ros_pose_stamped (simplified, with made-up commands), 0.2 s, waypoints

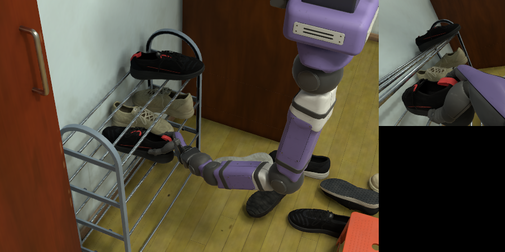R 515 -165 473, 91 11 -41, 12 -99 0, 57, tips 16 6 123, 21 79 123, 4 77 123, -13 79 119, -28 90 104. Base. Camera -167 1093 1819, 30 -68 -66, -91 -42 2
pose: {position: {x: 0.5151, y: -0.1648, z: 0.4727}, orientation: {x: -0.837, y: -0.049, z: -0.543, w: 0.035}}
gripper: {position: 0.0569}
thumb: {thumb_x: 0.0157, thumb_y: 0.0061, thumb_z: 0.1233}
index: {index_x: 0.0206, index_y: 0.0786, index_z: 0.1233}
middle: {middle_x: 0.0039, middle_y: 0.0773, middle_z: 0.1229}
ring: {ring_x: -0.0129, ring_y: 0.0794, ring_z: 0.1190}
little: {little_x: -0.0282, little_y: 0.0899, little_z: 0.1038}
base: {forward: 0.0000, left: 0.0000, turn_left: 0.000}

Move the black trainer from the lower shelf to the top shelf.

pose: {position: {x: 0.4627, y: -0.1686, z: 0.4799}, orientation: {x: -0.842, y: -0.040, z: -0.538, w: 0.029}}
gripper: {position: 0.0420}
thumb: {thumb_x: 0.0153, thumb_y: 0.0363, thumb_z: 0.1173}
index: {index_x: 0.0206, index_y: 0.0629, index_z: 0.1214}
middle: {middle_x: 0.0040, middle_y: 0.0620, middle_z: 0.1188}
ring: {ring_x: -0.0127, ring_y: 0.0754, ring_z: 0.1186}
little: {little_x: -0.0281, little_y: 0.0930, little_z: 0.1027}
